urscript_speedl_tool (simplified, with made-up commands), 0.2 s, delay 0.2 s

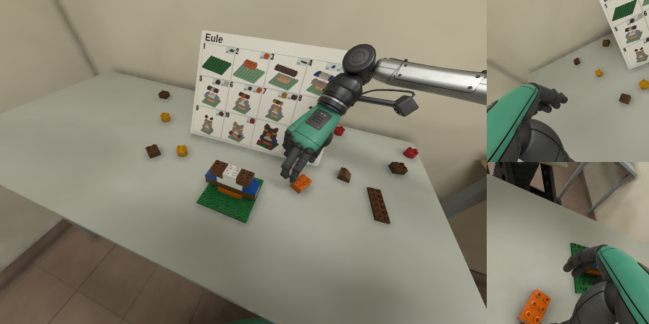R 152 305 274, 0 100 0, -75 0 -66, 73, tips 15 2 124, 24 90 126, 7 91 126, -10 40 66, -22 39 59. L -352 49 225, 1 100 0, -2 0 -100, 96, tips 15 12 123, 21 -106 124, 4 -106 125, -13 -107 122, -28 -104 102. Base. Head -9 29. Camera 382, 4 73 68, 100 -5 0

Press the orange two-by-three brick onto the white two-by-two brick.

right: speedl(in_tool([0.009, -0.007, 0.030, 0.00, 0.00, 0.00]), a=5)
right: rq_move(61)
right: set_thumb([0.000, 0.000, 0.000])
right: set_index([0.000, 0.000, 0.000])
right: set_middle([0.000, 0.000, 0.000])
right: set_ring([0.000, 0.000, 0.000])
right: set_little([0.000, 0.000, 0.000])
left: speedl(in_tool([0.000, 0.000, 0.000, 0.00, 0.00, 0.00]), a=5)
left: rq_move(0)
left: set_thumb([0.000, 0.000, 0.000])
left: set_index([0.000, 0.000, 0.000])
left: set_middle([0.000, 0.000, 0.000])
left: set_ring([0.000, 0.000, 0.000])
left: set_little([0.000, 0.000, 0.000])
set_base([0.000, 0.000, 0.00])
set_head([0.00, 0.00])
